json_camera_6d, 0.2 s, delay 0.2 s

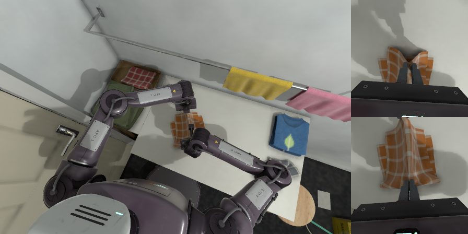R 86 127 883, 6 -4 100, 99 -14 -6, 2. L 66 -37 943, 11 32 94, 99 -14 -7, 9. Base. Camera 988, -9 -32 -94
{"right": {"position": [0.086, 0.127, 0.883], "rotation": [-0.139, -0.990, -0.030, 0.989, -0.137, -0.062], "gripper": 0.002}, "left": {"position": [0.066, -0.037, 0.943], "rotation": [-0.110, -0.938, 0.329, 0.988, -0.139, -0.068], "gripper": 0.009}, "base": [0.000, 0.000, 0.000]}

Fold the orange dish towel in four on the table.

{"right": {"position": [0.082, 0.136, 0.899], "rotation": [-0.112, -0.993, -0.029, 0.991, -0.110, -0.070], "gripper": 0.000}, "left": {"position": [0.065, -0.029, 0.960], "rotation": [-0.076, -0.941, 0.329, 0.992, -0.106, -0.074], "gripper": 0.001}, "base": [0.000, 0.000, 0.000]}
